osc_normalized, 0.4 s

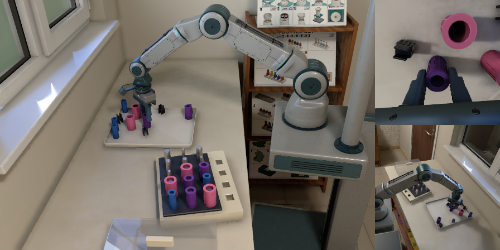R 688 -9 53, 0 0 -100, 76 -65 0, 31. Base. Camera 152 1232 841, 24 -81 -53, -97 -25 -5

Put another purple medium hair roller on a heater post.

[0.001, 0.001, 0.168, 0.000, 0.000, 0.000, 0.57, 0.000, 0.000, 0.000]
